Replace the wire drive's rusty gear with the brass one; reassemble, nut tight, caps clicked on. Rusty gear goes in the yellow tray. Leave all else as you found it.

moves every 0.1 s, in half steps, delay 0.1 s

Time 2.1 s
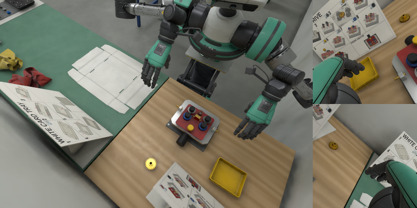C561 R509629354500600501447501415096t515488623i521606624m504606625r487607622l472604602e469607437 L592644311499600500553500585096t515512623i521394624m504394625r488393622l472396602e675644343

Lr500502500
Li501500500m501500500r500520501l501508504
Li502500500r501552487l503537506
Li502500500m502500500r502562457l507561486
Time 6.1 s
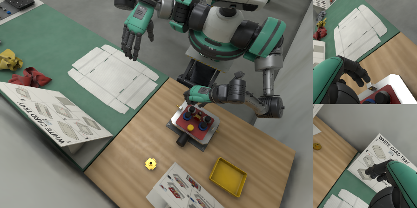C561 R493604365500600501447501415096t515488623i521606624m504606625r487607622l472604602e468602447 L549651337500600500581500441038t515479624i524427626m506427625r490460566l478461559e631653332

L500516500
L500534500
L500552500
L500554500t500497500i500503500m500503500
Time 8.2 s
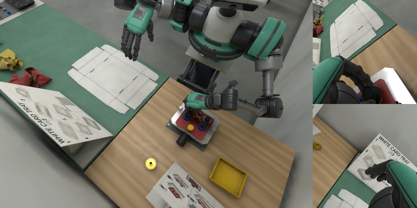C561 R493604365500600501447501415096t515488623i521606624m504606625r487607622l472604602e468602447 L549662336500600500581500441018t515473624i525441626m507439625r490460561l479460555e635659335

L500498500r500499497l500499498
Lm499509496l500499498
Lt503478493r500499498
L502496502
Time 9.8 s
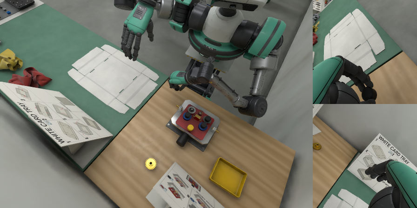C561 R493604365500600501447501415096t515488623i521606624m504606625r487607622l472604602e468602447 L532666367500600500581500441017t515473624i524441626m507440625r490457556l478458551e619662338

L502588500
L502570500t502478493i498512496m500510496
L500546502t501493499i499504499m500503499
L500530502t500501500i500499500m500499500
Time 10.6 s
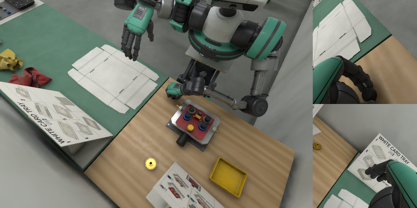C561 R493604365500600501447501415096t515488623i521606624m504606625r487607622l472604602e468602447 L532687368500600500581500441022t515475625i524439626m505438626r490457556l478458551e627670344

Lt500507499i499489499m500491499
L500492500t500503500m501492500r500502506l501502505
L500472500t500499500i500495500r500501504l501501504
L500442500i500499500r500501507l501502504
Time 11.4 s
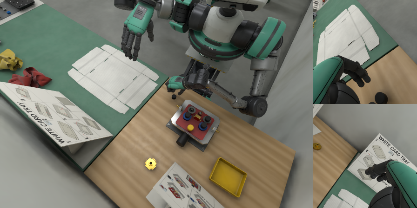C561 R493604365500600501447501415096t515488623i521606624m504606625r487607622l472604602e468602447 L532672367499600500581500441036t515478624i524428625m506428625r490459565l478461558e622665340

L518426433r500500501
L527456404
L532482389
L533496385
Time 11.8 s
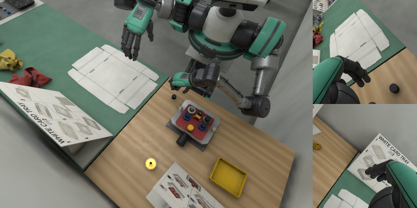C561 R493604365500600501447501415096t515488623i521606624m504606625r487607622l472604602e468602447 L535656355499600500581500441036t515478624i524428625m506428625r490460566l479461559e620657335

L533502387
L530502400
L521508428
L512514459
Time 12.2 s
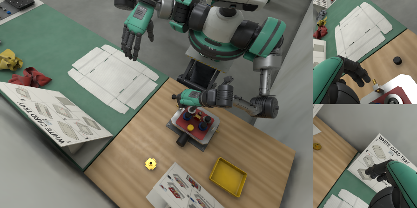C561 R493604365500600501447501415096t515488623i521606624m504606625r487607622l472604602e468602447 L542655333499600501581501441036t515478624i524428625m506428625r490460566l479461559e626654332

L505510485
hold
hold
hold
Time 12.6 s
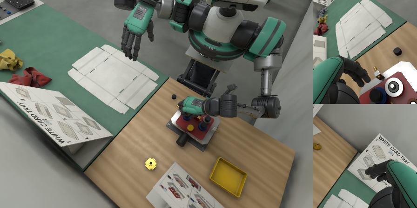C561 R493604365500600501447501415096t515488623i521606624m504606625r487607622l472604602e468602447 L543657328500600500581500441036t515478624i524428625m506428625r490460566l479461559e628653332

L500514500
L500530500t500498500i500503500m500503500
L502536502t500496500i500505500m500505500
L502528502m500505500
L500516500t500497500i500505500m500505500
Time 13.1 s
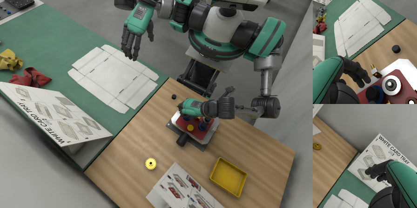C561 R493604365500600501447501415096t515488623i521606624m504606625r487607622l472604602e468602447 L543662328500600500581500441031t515477624i524430625m506430625r490460566l479461559e629656333

Lt500497500i500505500m500505500
Lt500497500i500505500m500505500
Lt500497500i500501500m500505500
Lt500496500i500499500m500499500
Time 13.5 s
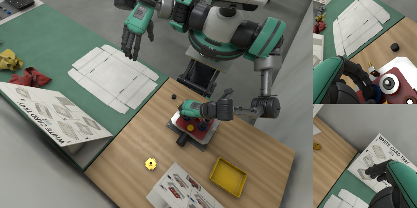C561 R493604365500600501447501415096t515488623i521606624m504606625r487607622l472604602e468602447 L543664328500600500581500441022t515473624i524435626m506436625r490460566l479461559e630656334

Lt500495499i499504499m500503499
Lt501486496i499510497m499508496r500500497l500500498
Lt502482494i498512496m499511495
Li498511497r500500497l501500497
L502496500t502481494i498511497m500511496r500500497
L502490500t503480494i498512497l501499498
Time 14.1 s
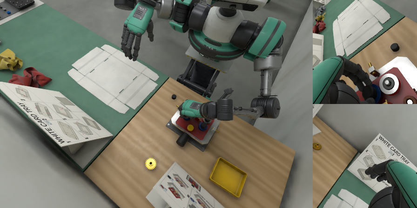C561 R493604365500600501447501415096t515488623i521606624m504606625r487607622l472604602e468602447 L543664328500600500581500441018t515470624i524437625m506438625r490460563l479461557e630656334

L500486500t503478493i498513496m500512496r500500497l500500498
L500482500t503476491i498515495m499514494l500500498
L502484502t503474490r500499497l500500498
L500492502l500499498
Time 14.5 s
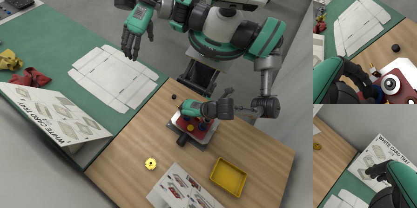C561 R493604365500600501447501415096t515488623i521606624m504606625r487607622l472604602e468602447 L543662328500600500581500441017t515470624i524437626m506438625r490460560l479461554e629656333

Lr500499497l500499498
Lr500499498
hold
L500496500r500499499l500499499
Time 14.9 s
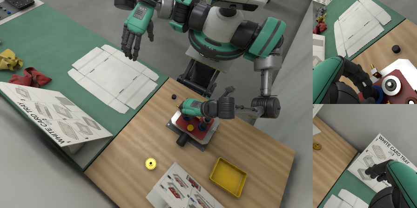C561 R493604365500600501447501415096t515488623i521606624m504606625r487607622l472604602e468602447 L543661328500600500581500441017t515470624i524437626m505439625r490458557l478459552e629655333

L498480498
L491466494
L461470480
L427486462
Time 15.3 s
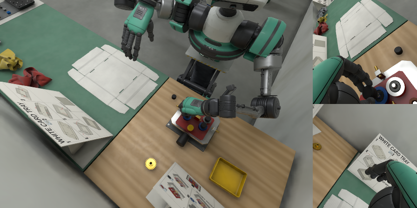C561 R493604365500600501447501415096t515488623i521606624m504606625r487607622l472604602e468602447 L542657327499600500581500441017t515470624i524437626m505439625r490458556l478459551e627653332

L406502452
L406516451
L422546459
L444574469
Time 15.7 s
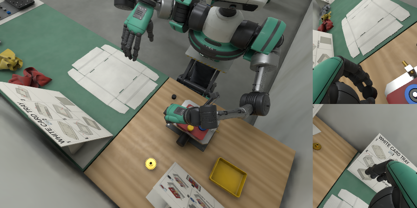C561 R493604365500600501447501415096t515488623i521606624m504606625r487607622l472604602e468602447 L524658318500600501580500441017t515470624i524437626m505439625r490458556l478459551e611646332

L472598483
L491606494t501475490i497515494r499499499
L500598498498500500500
L502576500t501481493i498512496m500510495
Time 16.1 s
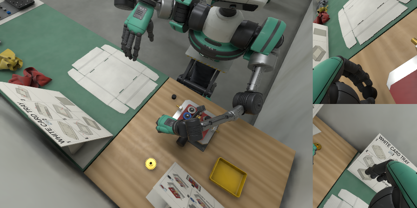C561 R493604365500600501447501415096t515488623i521606624m504606625r487607622l472604602e468602447 L518677315500600501580501441017t515470624i524437625m505439625r490457556l478458551e606649335

L500552502t501493498i500504499m500503498r501500500
L500532502t501500500i500499500m500499500
L500516500t501500500i500498500m500498500
Lt501501500i500498500m500498500
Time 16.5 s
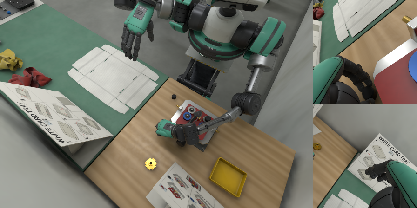C561 R493604365500600501447501415096t515488623i521606624m504606625r487607622l472604602e468602447 L518687315500600500580500441020t515472624i524436626m505437625r491457556l478458551e607654337

Lt501501500i500497500m500498500
Lt500505500i500494500m500494500r499501502l500501501
Lt500507500i500493500m500492500r500503503
L502488502t500505500m501494500r500502506l501502505
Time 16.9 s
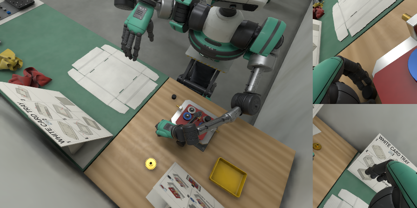C561 R493604365500600501447501415096t515488623i521606624m504606625r487607622l472604602e468602447 L518687315500600500580500441028t515475624i524431625m505433625r490458557l478459551e607654337

L502468502r500501504l501501504
L500438500i499500500r500500503
L498410500r500500502l500500504
L504392501r500500502
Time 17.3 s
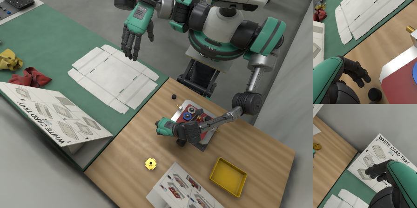C561 R493604365500600501447501415096t515488623i521606624m504606625r487607622l472604602e468602447 L519679315500600500580500441036t515479624i524428626m506428625r490460562l479460556e607653336

L516384501r500500502l500501503
L541400500500496500500r500500502l500500501e526468478
L574430501500486500500r500500502
L602462501500480500500l501500501
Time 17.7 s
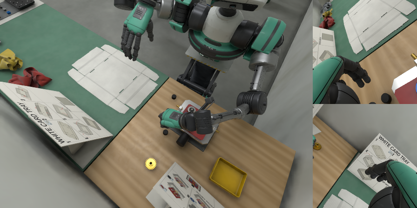C561 R493604365500600501447501415096t515488623i521606624m504606625r487607622l472604602e468602447 L524658315500600500582500442035t515479624i523428625m506428625r490460565l478461559e608645333

L617486502502480500500
L621498501502480498500
L617502502502480498500
L601504503502484498500
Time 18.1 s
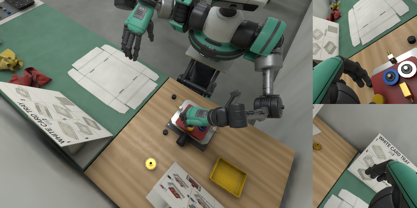C561 R493604365500600501447501415096t515488623i521606624m504606625r487607622l472604602e468602447 L547655315500600499589500455035t515479624i523428625m506428625r490460566l479461560e628650331

L572512503502490500500
L541514501502494500500
L516510499
L504504499
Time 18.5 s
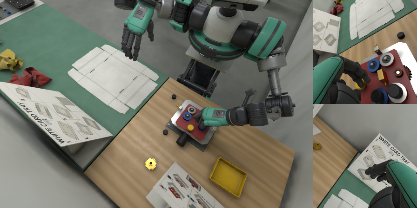C561 R493604365500600501447501415096t515488623i521606624m504606625r487607622l472604602e468602447 L560657315499600500592501461035t515479624i523428625m506428625r490460566l479461560e644654333

hold
hold
L500516500
L500530500t500498500i500503500m500503500
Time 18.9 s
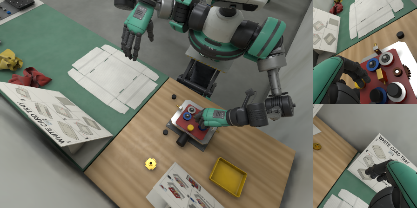C561 R493604365500600501447501415096t515488623i521606624m504606625r487607622l472604602e468602447 L560657315500600500592500461035t515479624i523428625m506428625r490460566l479461560e644654334

L500536502t500496500i500505500m500505500
L500528502i500505500
L500516502t500497500i500505500m500505500
Lt500497500i500505500m500505500
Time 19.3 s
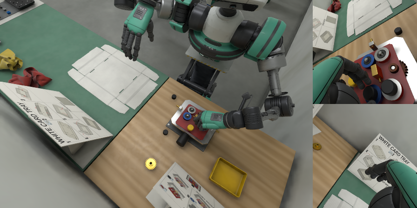C561 R493604365500600501447501415096t515488623i521606624m504606625r487607622l472604602e468602447 L560664315500600500592500461027t515475624i523433626m506433625r490460566l479461560e646656335

L500500500t500497500i500505500m500505500
Lt500497501i500506500m500505500
Lt500497501i500500499m500499500
Lt500496499i500504499m500503499
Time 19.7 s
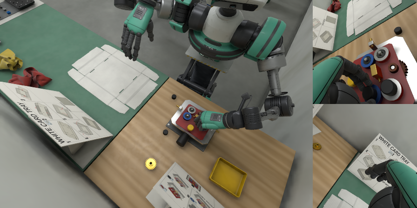C561 R493604365500600501447501415096t515488623i521606624m504606625r487607622l472604602e468602447 L560664316500600500592500461021t515473625i524437626m506437626r490460566l479461560e646657335

Lt501485495i499509497m500508496r500500498l500500498
Lt502476491i498514495m499513494r500500497l500500497
Lt502474490i497515494m499514493
L500496500t502474490i497516494m499514494r500500497l501500497
L500490500i497516495r500500497
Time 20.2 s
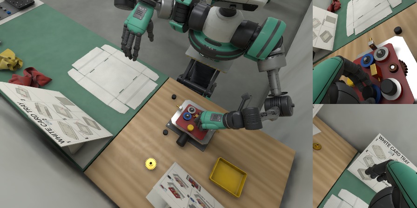C561 R493604365500600501447501415096t515488623i521606624m504606625r487607622l472604602e468602447 L560664315500600500592500461017t515470624i524438625m505439624r491460563l479461557e646657335

L500486500l501499498
L500480500r499500497l500500498
hold
L500494500t503474490r500499497l500500498
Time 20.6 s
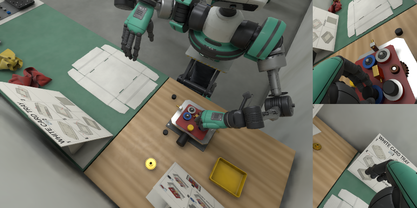C561 R493604365500600501447501415096t515488623i521606624m504606625r487607622l472604602e468602447 L560661315500600500592500461017t515470624i524438626m505439625r490460559l479461554e645656335

hold
hold
Lr499499499l500499499
L500496502
L500480500
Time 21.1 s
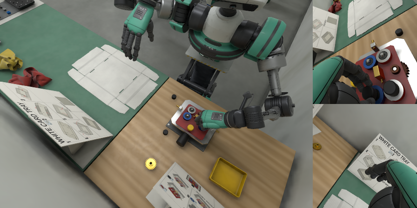C561 R493604365500600501447501415096t515488623i521606624m504606625r487607622l472604602e468602447 L560661315500600500592500461017t515470624i524438626m505439625r490459557l479460552e645656335

L498464490r500499499l500499499
L492468455500510500500
L484486417500520500500
L478502396500528500500
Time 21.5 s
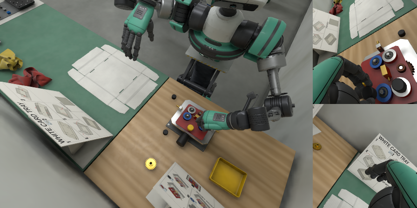C561 R493604365500600501447500415096t515488623i521606624m504606625r487607622l472604602e468602447 L559656310500600500590500457017t515470624i524438626m505439625r490458556l478459551e642653333

L478514394500528500500
L484544414498522500500
R500498502 L489576439498514498500
L497600468498508498500
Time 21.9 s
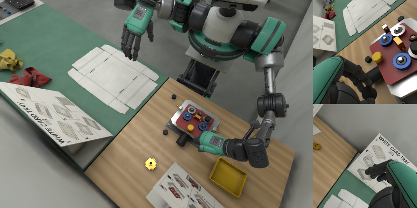C561 R493604365500600501447501415096t515488623i521606624m504606625r487607622l472604602e468602447 L555662291500600501582501443017t515470624i524438626m505439625r490458556l478459551e627644329

L499604488
L502594500
L500576500t502480493i498513495m500509496r500499500
L500550500t500493498i499504499m500503499
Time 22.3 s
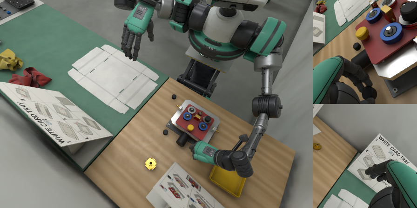C561 R493604365500600501447501415096t515488623i521606624m504606625r487607622l472604602e468602447 L555681288500600501580500441017t515471624i524438626m505439625r490458556l478459551e625649331

L500532502t500501500i500499500m500499500r500501500
L502516500t500501500i500498500r500501500
L502506500t500501500i500498500m500498500
Lt500501500i500498500m500498500
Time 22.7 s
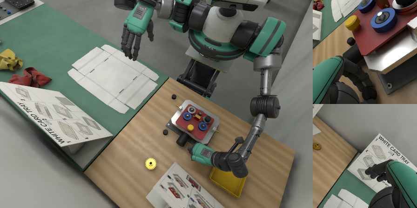C561 R493604365500600501447501415096t515488623i521606624m504606625r487607622l472604602e468602447 L555687288500600500581500441021t515473624i524436626m505437625r490458556l478459551e626652332

Lt500505500i500493500m500494500r500500501l500501501
Lt500507500i500492500m501492500r500502503l501502503
L500490500t500504500r500501506l501502505
L500470500r500501504
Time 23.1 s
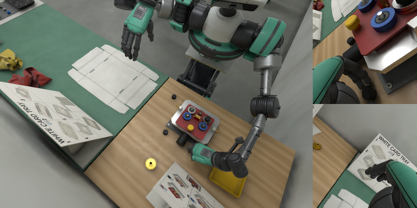C561 R493604365500600501447501415096t515488623i521606624m504606625r487607622l472604602e468602447 L555687288500600500581500441034t515478624i524429626m505430625r490459558l478460553e626652332

L500444500i500500499r500500503
L500416500r500500502l500500502
L499396504r500500502e499458484
Re501494506 L502388510r500500502l500500502
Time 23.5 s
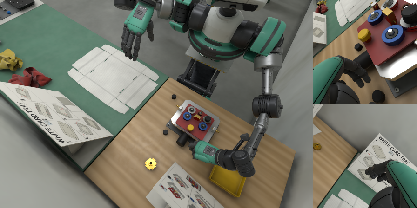C561 R493604365500600501447501415096t515488623i521606624m504606625r487607622l472604602e468602447 L555674288500600500581500441035t515479624i524428625m506428625r490460563l479461557e625649330

L508400529500504500500r500500502l500500502
L519424559500512500500r500500502e536484494
L528452586500518500500r500500502e565490496
L536480603502522500500e572504503
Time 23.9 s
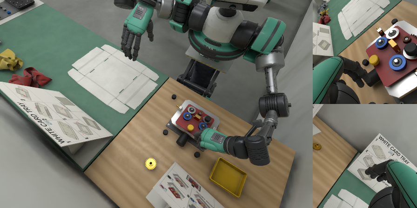C561 R493604365500600501447501415096t515488623i521606624m504606625r487607622l472604602e468601447 L557656296500600499577499437035t515478624i524428625m506428625r490460565l478461559e628643328

L537496609504522499500e563520509
L535502607504522499500e552526513
L528504592504520499500e542522514
L520512563504514501500
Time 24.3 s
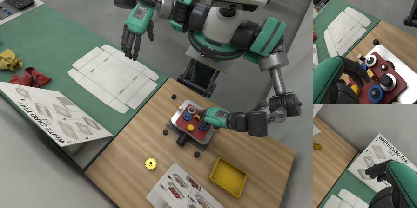C561 R493604365500600501447501415096t515488623i521606624m504606625r487607622l472604602e468601448 L564655317500600499567499426035t515478624i524428625m506428625r490460566l478461559e642645329

L511514534502508502500
L505512513
L501504504
hold
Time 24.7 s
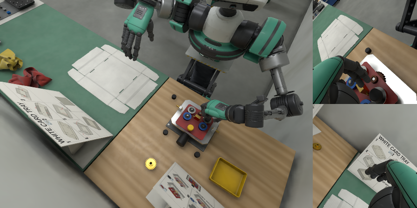C561 R493604365500600501447501415096t515488623i521606624m504606625r487607622l472604602e468601448 L566657323500600500563500423035t515478624i524428625m506428625r490460566l478461559e646648331

hold
L500514500
L500530500t500498500i500501500m501503500
L500536500t500496500i500504500m501505500
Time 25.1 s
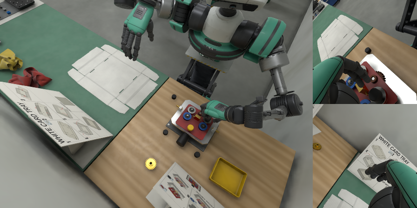C561 R493604365500600501447501415096t515488623i521606624m504606625r487607622l472604602e468601448 L566659323500600500563500423035t515478624i524428625m506428625r490460566l478461559e646648331

L500528500t500496500m500505500
L500516500t500496500i500504500m500505500
L500506502t500497500i500504500m500505500
Lt500497500m500505500
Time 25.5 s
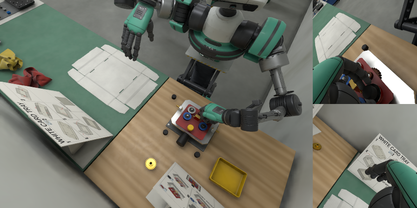C561 R493604365500600501447501415096t515488623i521606624m504606625r487607622l472604602e468601448 L566664323500600500563500423025t515474624i524433625m506435625r490460566l478461559e648650333

Lt500497500i500504500m499500500
Lt500496500i500504500
Lt500501500i500501500m500499499
Lt501491498i499503499m500506498r500500499
Lt502483494i498508497m500511496r500500497l501500497
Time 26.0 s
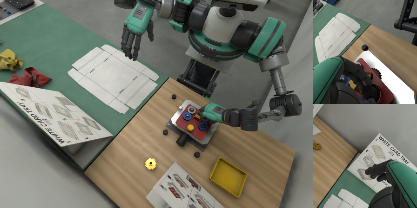C561 R493604365500600501447501415096t515488623i521606624m504606625r487607622l472604602e468601448 L566664324500600500563500423022t515472624i524435625m506435625r490460566l478461559e648650333

Lt501484495m500509497
L500496500t502482494i499509497m500510496r500500497
L500490500r500500497l501499497
L500486500t502481494
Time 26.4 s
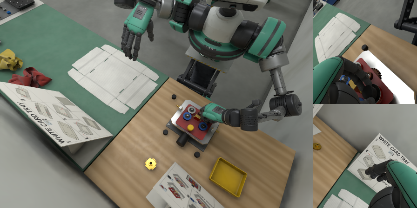C561 R493604365500600501447501415096t515488623i521606624m504606625r487607622l472604602e468601448 L566664323500600500563500423018t515470624i524436625m506437625r490460563l479461556e648650333

L500482500500500500500t502479493i498510497m499511496r500500497
L500486500t502477492i498511497m499512495r500500497l500500498
Lt502476491i498512496m499513495l500500498
L500498500t502475491r499499498
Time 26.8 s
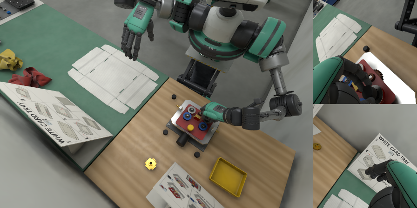C561 R493604365500600501447501415096t515488623i521606624m504606625r487607622l472604602e468601448 L566661323500600500563500423018t516470624i523437625m506438625r491460559l479460553e647649332

Li498513496r499499498l500499499
Lt502474490m500513494
L500496502r500499499l500499499
L502480500l500499499
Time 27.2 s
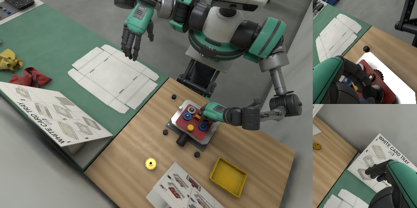C561 R493604365500600501447501415096t515488623i521606624m504606625r487607622l472604602e468601448 L566661323500600500563500423017t515470624i523437625m505438625r490459557l479459552e647649332

L507464494500496500500r500499499
L526468480500484500500
L546484466500472500500
L560496457500464500500r500499499
